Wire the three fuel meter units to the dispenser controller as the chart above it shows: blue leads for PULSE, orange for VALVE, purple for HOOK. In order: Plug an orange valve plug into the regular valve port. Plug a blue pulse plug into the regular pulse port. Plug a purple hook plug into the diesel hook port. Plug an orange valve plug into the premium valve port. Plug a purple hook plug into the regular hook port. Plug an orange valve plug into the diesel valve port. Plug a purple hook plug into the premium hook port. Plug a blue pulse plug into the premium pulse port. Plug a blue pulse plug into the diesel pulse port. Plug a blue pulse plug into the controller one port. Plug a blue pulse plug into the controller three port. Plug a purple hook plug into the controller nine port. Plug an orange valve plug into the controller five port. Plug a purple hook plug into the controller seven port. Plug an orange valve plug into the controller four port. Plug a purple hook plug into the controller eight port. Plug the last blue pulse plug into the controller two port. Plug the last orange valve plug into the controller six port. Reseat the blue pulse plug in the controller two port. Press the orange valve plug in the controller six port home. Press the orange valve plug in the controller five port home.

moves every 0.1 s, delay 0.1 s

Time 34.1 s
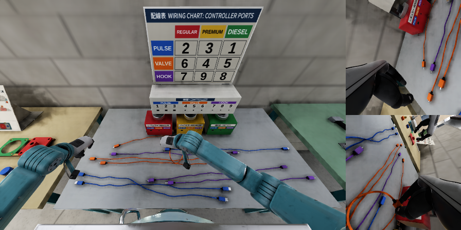C546 R495639330512590541404500528003t513532625i516555626m506545563e574604269 L395629317460591512471500404015t515475624i515432625m506456574e386592220 E500546

hold
hold
hold
hold
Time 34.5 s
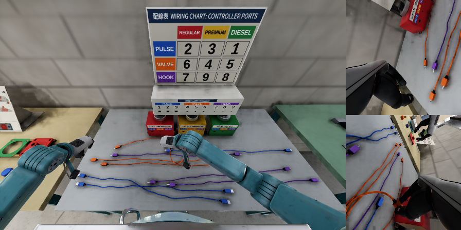C546 R494639331512590541404500528003t513532625i516555626m506545563e573604270 L395628317459590512471500404015t515475624i515432625m506456574e385592221 E500546

R500500500
hold
hold
R498500502
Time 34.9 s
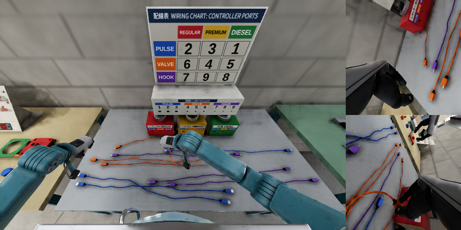C546 R494639331512590541404500528003t513532625i516555626m506545563e573604270 L395628317459590512471500404015t515475624i515432625m506456574e385592221 E500546

R491501509500498500500
R482502517500495500500
R473503526500490500500
R468504532500487500500
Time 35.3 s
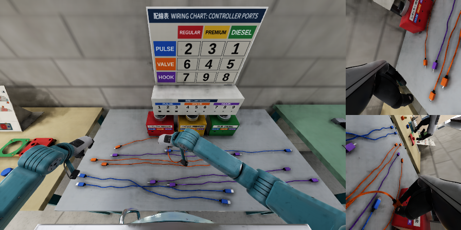C546 R487640338509590542402500520003t513532625i516555626m506545563e567601276 L395628317459590512471500404015t515475624i515432625m506456574e385592221 E500546

R472512534500485500500
R480519533499486500500
R490521526500490501500
R497518517
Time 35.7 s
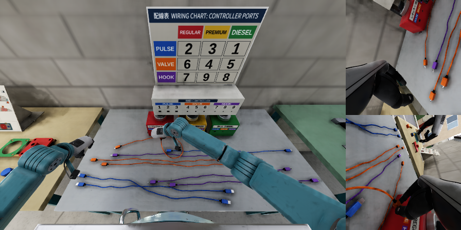C546 R479645350502591542400501503003t513532625i516555626m506545563e556593286 L395628317459590512471500404015t515475624i515432625m506456574e385592220 E500546

R501511508
R501504502500499500500
hold
hold
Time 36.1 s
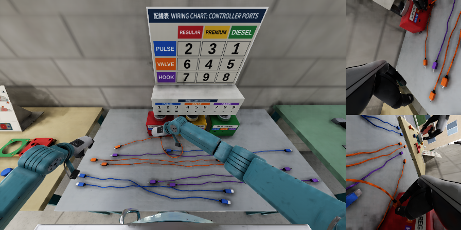C546 R478649353500591542400500500003t513532625i516555626m506545563e554592287 L395628317459591512471500404015t515475624i515432625m506456574e385592220 E500546

R500500500
R499500502499504500500
R496500505498510500500
R496501506498511500500
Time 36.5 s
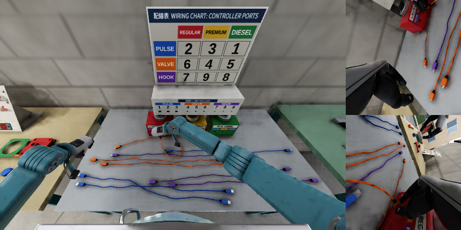C546 R478649354503591541400500507003t513532625i516555626m506545563e552592287 L395628317459590512471500404015t515475624i515432625m506456574e385592220 E500546

R498501506
R500500506
R500499506
R500500505
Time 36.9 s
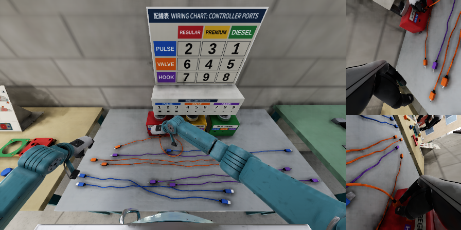C546 R477650356505592540401500512003t513532625i516555626m506545563e549591288 L395628317459590512471500404015t515475624i515432625m506456574e385592221 E500546

R500500504
hold
hold
hold
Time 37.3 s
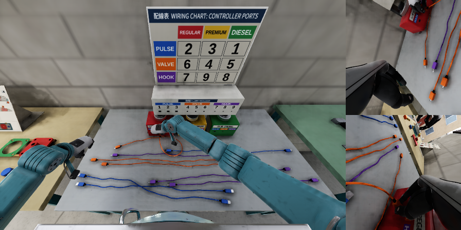C546 R477649357505592540401500512003t514532625i516555626m506545563e549590288 L395628317459590512471500404015t515475624i515432625m506456574e385592221 E500546

R501500504500497500500t506532487i506470485e501493506
R502501505500493500500t506533486i506469484e501489510
R502501506500492500500e500489509
R502501507500493500500i506469484e498491508
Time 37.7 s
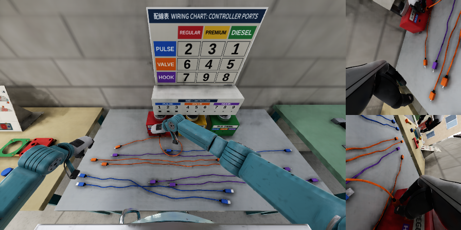C546 R477650358502592539400500503003t516532625i517555626m506545563e549587291 L395628317459590512471500404015t515475624i515432625m506456574e385592221 E500546

R502500508501494500500e497491507
R503501508501494500500e496492505
R503501508501494500500t501532486e495492505
R504502509501494500500e494492505
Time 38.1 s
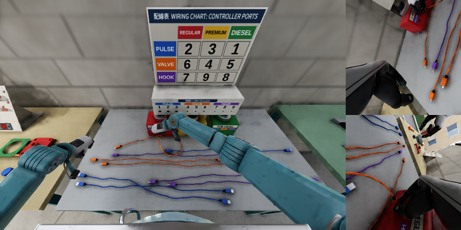C546 R477649358498592539400500495003t519532625i516555626m506545563e548585293 L395628317459590513471500404015t515475624i515432625m506456574e385593221 E500546

R504502509501495500500t498532486e494493505
R504502509501495500500t499532486e493493504
R504502509e494495503
Re496497502
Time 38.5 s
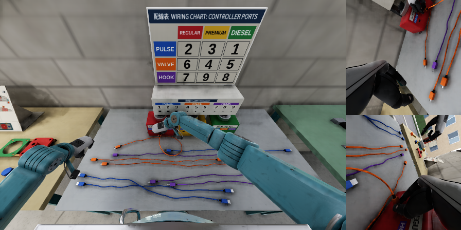C546 R478650359495592539401500488002t522533624i516556626m506545563e547582295 L395628317459590513471500404015t515475624i515432625m506456574e385593221 E500546

hold
hold
R503502503t498516495i503483494
R503502499t500499500i500499500
R503502498i500501500
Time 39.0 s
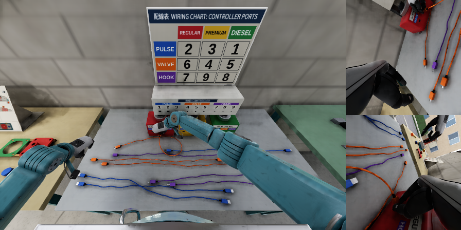C546 R478649359495592540401500489003t522533624i517558627m506545563e549583294 L395628317459591512471500404015t515475624i515432625m506456574e385593221 E500546

Rt500498500i499500499
Rt500498500i499500499
Rt500497500i499501499
Rt497493500i499509499m500499504
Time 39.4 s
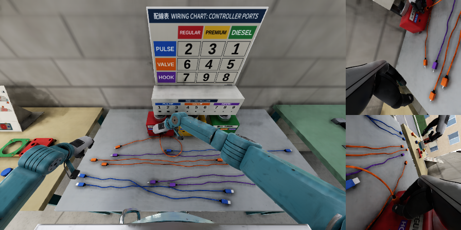C546 R478650358496591540401500489006t522531624i516559627m506545563e550583294 L395628317459591512471500404015t515475624i515432625m506456574e385592221 E500546

Rt496495500i500509498
Rt495499500i500507499m500499508
Rt496502500i500501500
R499500499500502500500i500498501
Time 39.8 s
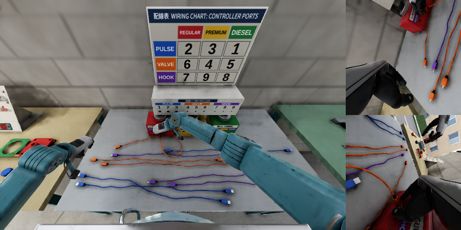C546 R479650358496592540401500489014t517527625i515568625m507543569e549583294 L395628317459590512471500404015t515475624i515432625m506456574e385592220 E500546

R499501497500505500500i500497500m500500502
R500502496501507500500m500500502
R500502496502508500500m500500502
R499501496501506500500t499500500m500500502
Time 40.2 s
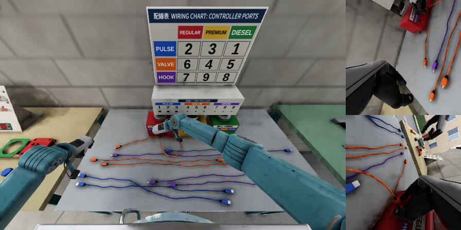C546 R478650357499591542400500498011t516528625i515565625m507543572e552585293 L395628317459590512471500404015t515475624i515432625m506456574e385592220 E500546

Rm500500502
hold
hold
Rt500506500i500496500
hold
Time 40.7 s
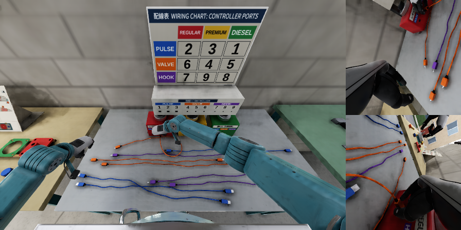C546 R478651356500591542400500500011t515528625i515565625m507543574e553586293 L395628317459590512471500404015t515475624i515432625m506456574e385592220 E500546

Ri500496500
Rt500501500i500496500
Ri500496500
Ri500497500
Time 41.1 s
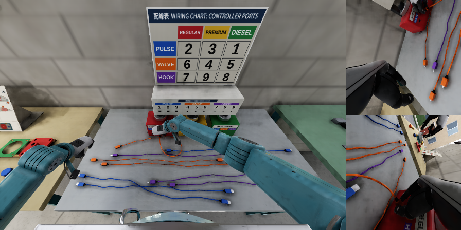C546 R478651356500591542400500500004t515532625i515561626m507543574e553586293 L395628317459590512471500404015t515475624i515432625m506456574e385592221 E500546

Rt501512496i502491496m500500499
Rt502524491i503481492m500500497
Rt503531486i505474487
Rt503529487m500500497
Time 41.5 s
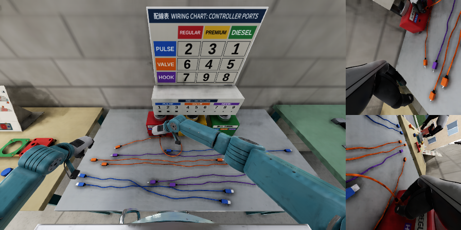C546 R478651356500591542400500500001t515535624i516559625m507543573e553586293 L395628317459591512471500404015t515475624i515432625m506456574e385592220 E500546

Rm500500497
Rt503528488m500500497
Rm500500497
R500499500
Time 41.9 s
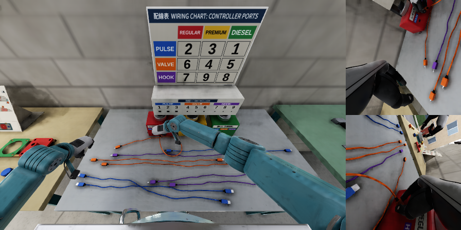C546 R478651356500591542400500500001t515535624i516559625m507543569e553586293 L395628317459590512471500404015t515475624i515432625m506456574e385592220 E500546

Rm500500497
R499499501
R499499502
Rm500500497
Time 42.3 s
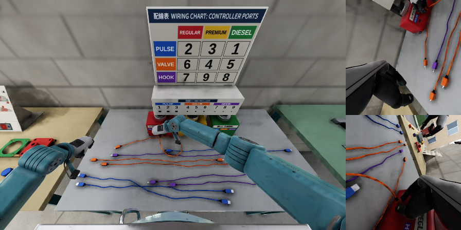C546 R478650356500591541400500500001t516535624i516559625m507543566e552585293 L395628317459590512471500404015t515475624i515432625m506456574e385592221 E500546

R500499501
hold
Rt503528488m500501499
hold
R501500503501497500500
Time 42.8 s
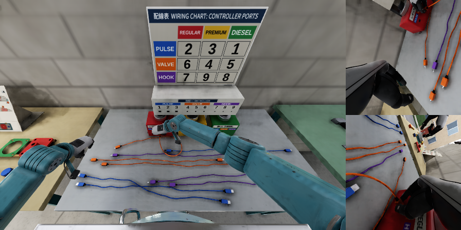C546 R478650356500591541400500500001t516535624i516559625m507544563e553585293 L395628317459590512471500404015t515475624i515432625m506456574e385592221 E500546

R501500504501493500500
R502500505500492500500
R502499506500493500500
R502499507501494500500
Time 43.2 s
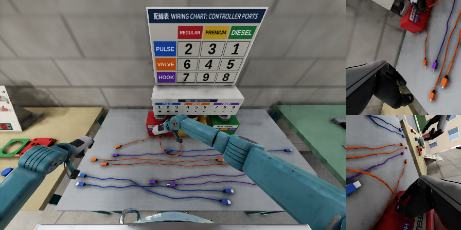C546 R479650357496591541400500490001t518536624i517559625m507544563e551584294 L395628317459590512471500404015t515475624i515432625m506456574e385593221 E500546

R502500507501494500500
R502500508501495500500
R503500508501495500500e494493505
R503500507501495500500t498527488i504473487e494492505
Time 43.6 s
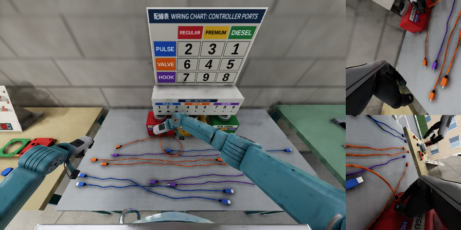C546 R479650358493591541401500483001t519536624i517559625m507544563e549583295 L395628317459590512471500404015t515475624i515432625m506456574e385593221 E500546

R503500506501495500500e493493504
Re495496503
R502501506
hold
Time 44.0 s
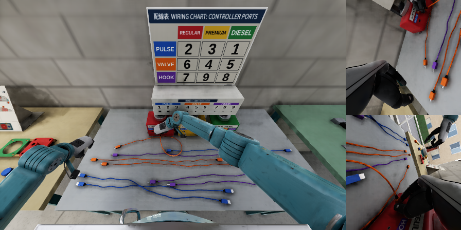C546 R479650359491591540403500477001t520536624i517559625m507544563e547581296 L395628317459590512471500404015t515475624i515432625m506456574e385593221 E500546

hold
R502501502t497520492i502479491
R502501499t499507498i501493498
R502501498t500499500i501500500
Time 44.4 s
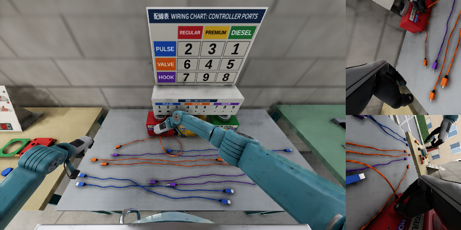C546 R479650358491591541403500478001t519536624i516560625m507544563e549582295 L395628317459591512471500404015t515475624i515432625m506456574e385593221 E500546

Ri501501500 L502500501
R502501498t501498500i501501500 L513503503499498500500
R501499497t500498500i500501500 L525506505497496501500
R501488493t500493500i501504500m500500502 L538508508496495501500
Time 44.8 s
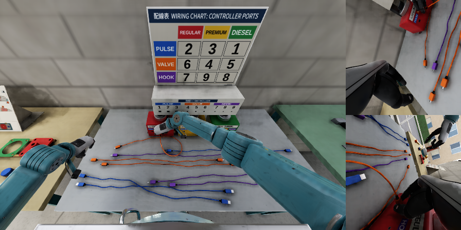C546 R480650357491591541402500478005t520534624i517563626m507544563e551582295 L400630318459591509474498403015t515475624i515432625m506456574e388596224 E500546

R503477489t497492500i499507499m500499506 L547510510495494501500
R513473484501506504500t497493500m500498507 L551511511495494501500
R524476482502512507500t497496500i498502500m499499507 L552511511495494501500
R536485482503515509500t498498500m499500505 L553511510496494501500
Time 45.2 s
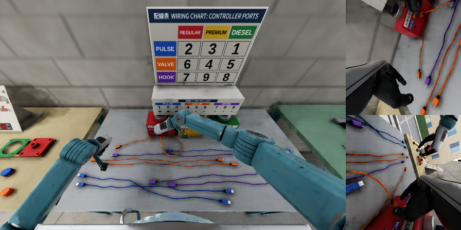C546 R483641352491590543401498484015t517527624i516570625m507543569e569582294 L418634322457590500482492402015t515475624i515432625m506456574e403607238 E500546

R543494484504516509500m500501504 L553511510497494501500
R547499486505517509500 L552511510498495500500
R547499487505518508500t499500500 L551511510499495500500
R547499487505518506500 L551511509500496500500e535503521
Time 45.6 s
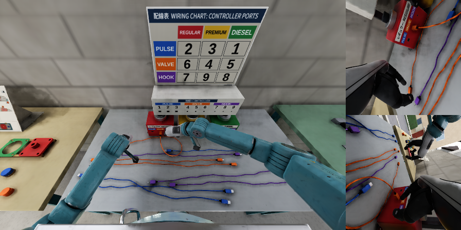C546 R501638346491585551401485507016t516525624i515569625m507543574e590589280 L440638326456590493490487401015t515475624i515432625m506456574e422612248 E500546

R547500487505518504500 L552511509501497500500e529500522
R547501488504519503500 L551512509503497499500e531499518
R546500489504519502500 L551512510504497499500
R545500489503519501500 L552511509504498499500
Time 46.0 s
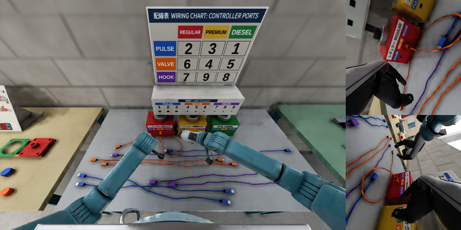C546 R521637341500582558408478532016t515525624i515568625m507544574e601596260 L462643329457590493496490401015t515475624i515432625m506456574e436611256 E500546

R544500488502520500500 L552511508504498499500e533493515
R543500489501520500500 L550511508505499499500e523489522
R541501491499520500500 L545510508506499499500e518486526
R540503492498519499500 L536508507504499499500e516487522
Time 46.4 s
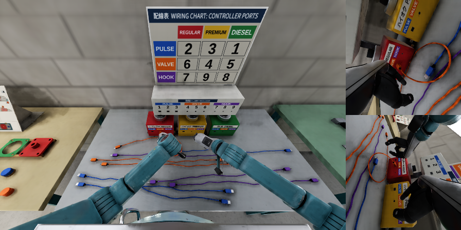C546 R540637336516581557420476556016t515525624i515568625m507544574e603599243 L483648333457590497498496400015t515475624i515432625m506456574e448607265 E500546

R539505493497519499500 L526506505503500499500e513490516
R538506494496519499500 L514503502e506495509
R537507495496520499500
R535508496495519499500
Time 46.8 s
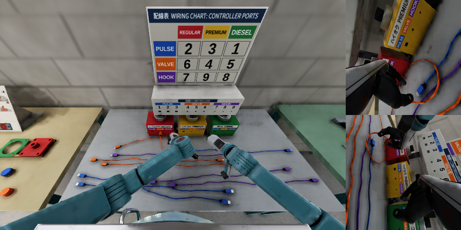C546 R559639332532583545442480579016t515525624i515568625m507544574e603600235 L493650335458591501499500400015t515475624i515432625m506456574e452604269 E500546

R535509497494519500500
R535510499494519500500
R533511499493518501500
R532511499493518501500
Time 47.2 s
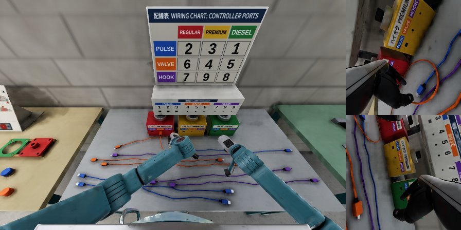C546 R573643331541586529463487592016t515525624i515568625m507544574e601602233 L493650335458591501499500400015t515475624i515432625m506456574e452604269 E500546

R533510499493518501500
R533510499494517502500
R531510499494516502500
R525508500495513502500
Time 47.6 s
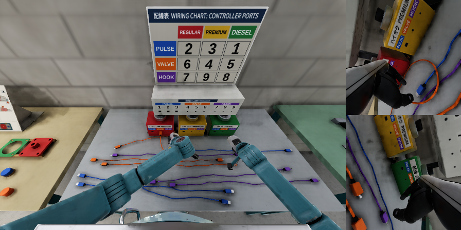C546 R587648329543590510487495599016t515525624i515568625m507544574e599603235 L493650335458591501499500400015t515475624i515432625m506456574e452604269 E500546

R519506500497509501500
R511503499
hold
R500500500500500500500
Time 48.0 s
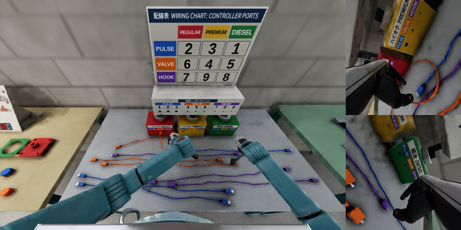C546 R594650329543590501498499600016t515525624i515568625m507544574e599603236 L493650335458591501499500400015t515475624i515432625m506456574e451604269 E500546

hold
hold
L500513500500499500500t500499500e499497505
L500525500t501492499i501507499m500500498e498495509
L499528500500499501500t500498500i500501500m500501500e499495510
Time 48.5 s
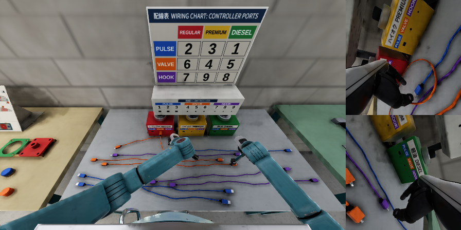C546 R594650329543590501498499600016t515525624i515568625m507544574e599603236 L493655335458591500500500400013t515473624i515433625m506456574e451603271 E500546

L499524500500499500500t501492498i501508498m500500498e500496508
L500514500t500501501i500499501m500500501e500496506
L500505500t500499501i500501501e499497505
L500502500t499500501i499500501e498497504
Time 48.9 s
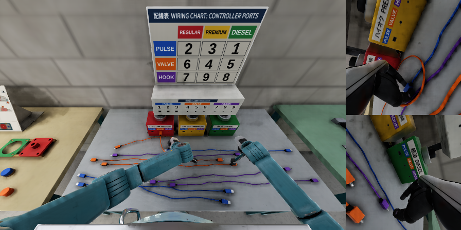C546 R594650329543590501498499600016t515525624i515568625m507544574e599603236 L493662335458591500501500400008t515469624i516436625m506457574e451602274 E500546

Lt500497501i500503501e498498504
Lt500496500i500504500
Li501505500
Lt500495500i501507500
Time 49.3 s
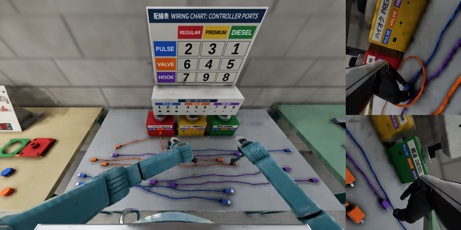C546 R593650329543590501498499600016t515525624i515568625m507544574e599603236 L493662335458591500500500400004t515466624i515438626m506457574e451601275 E500546

Lt501496499i501506498
Lt502486495i503515494m500500498
L498498499499501500500t503477490i505524489m500500497
L499489499498505499500t503475489i505525489e486497508
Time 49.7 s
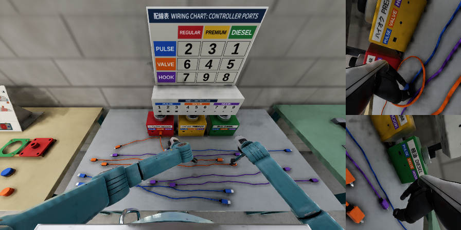C546 R593650329543590501498499600016t515525624i515568625m507544574e599603236 L492661335458591500500500400001t515465624i516441625m506456573e450601275 E500546

L499481500497509497500t502478491i504521491m500500497e477495512
L498479500495514496500t502482493i504518493m500500497e472496510
L496479499494517496500t502480492i504521491m500500497e469497507
L494479499494518496500t502477491i504523490m500500497e469496506
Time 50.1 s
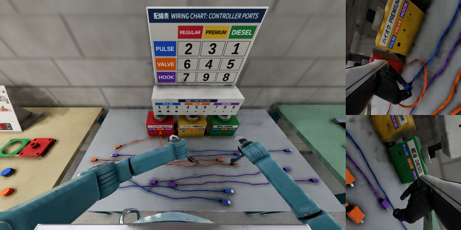C546 R593650329543590501498499600016t515525624i515568625m507544574e599603236 L492653335462593502481495402001t515464624i517440625m506456569e439599279 E500546

L492480498495518497500t503476490i503525489m500500497e469494506
L489482498495518497500m500500497e470494503
L487483498495518498500m500500497e471495500
L485484499496519499500
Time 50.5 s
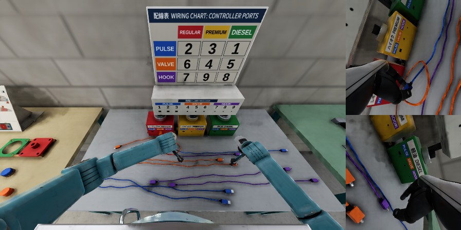C546 R594650329543590501498499600016t515525624i515568625m507544574e599603236 L488645334467594505455489411001t515464624i516441625m507456566e426597280 E500546

L484487501497519499500m500499498
L483490503498519500500
L482493505499519500500t503478491i504522491m500499498
L482495507500519500500t502485495i503515495
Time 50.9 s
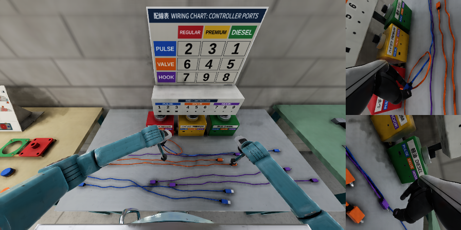C546 R593650329543590501498499600016t515525624i515568625m507544574e599603236 L481640335470595512432487428001t515464624i516441625m507455563e413593281 E500546

L482497509501519500500t502490497i502511497
L483499510502519499500
L483501510502518499500t501490497i501512496
L483502509503518499500t501488496i502513495
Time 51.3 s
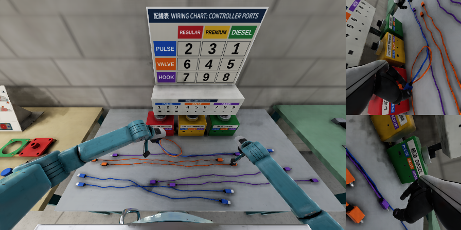C546 R593650329543590501498499600016t515525624i515568625m507544574e599603236 L474640340475594522415489449002t516465624i516440626m507455562e403587281 E500546

L483503510504519498500t501489497i502512496
L484504509504519498500
L486505510504519498500t501488496i502513496
L488507510504519497500t501489496i501511496
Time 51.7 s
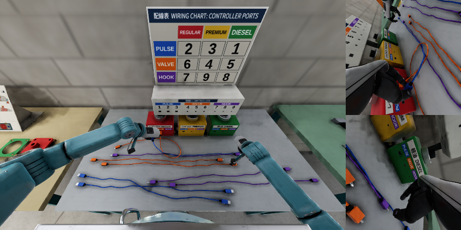C546 R594650329543590501498499600016t515525624i515568625m507544574e599603236 L468641344485593533404494474002t516465624i516440626m507455562e396582280 E500546

L491510510505518497500t501488496i501513496
L493512510505518497500
L496514511504514497500t501489497i502511496
L499517513502507498500
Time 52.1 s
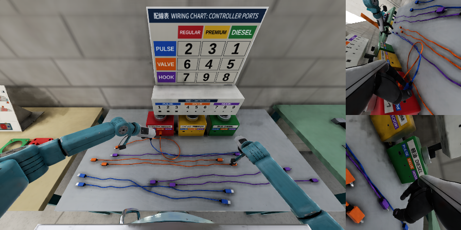C546 R594650329543590501498499600016t515525624i515568625m507544574e599603236 L465646349498591541400499498002t516465624i516440626m507455562e396579282 E500546

L500515510501503499500
L500507505
L500501501500500500500
L500500500
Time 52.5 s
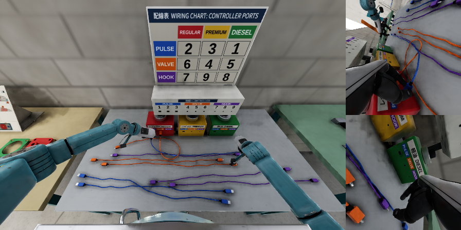C546 R593650329543590501498499600016t515525624i515568625m507544574e599603236 L465650352500591542400500500002t516465624i516440625m507455562e398581283 E500546

hold
hold
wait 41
Lt500488496
hold
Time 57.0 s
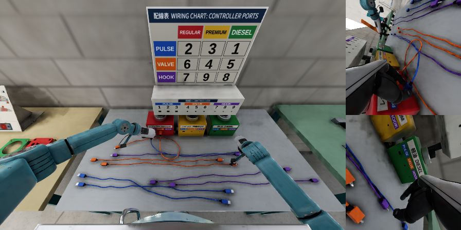C546 R593650329543590501498499600016t515525624i515568625m507544574e599603236 L465650352500591542400500500002t516465624i516440625m507455562e399581282 E500546

hold
hold
hold
L501499504499501499500
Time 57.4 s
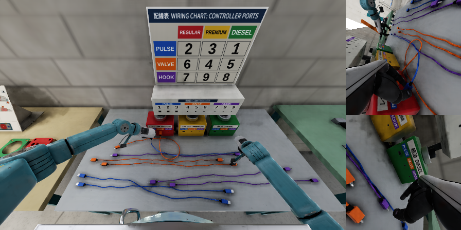C546 R593650329543590501498499600016t515525624i515568625m507544574e599603236 L465650352500591542400500500002t515465624i516440625m507455562e399581282 E500546

L501498507499501498500
L501498508499500498500
L500499507
L500499506
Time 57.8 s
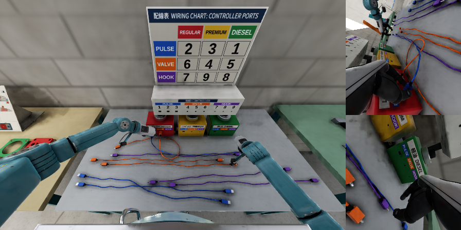C546 R593650329543590501498499600016t515525624i515568625m507544574e599603236 L465649355502591540400502501002t515465624i516440625m507455562e401582284 E500546

L500500506
Lt501487495i501512496
L500499504501500500500t500485494i501514495
Lt500482493i502517494
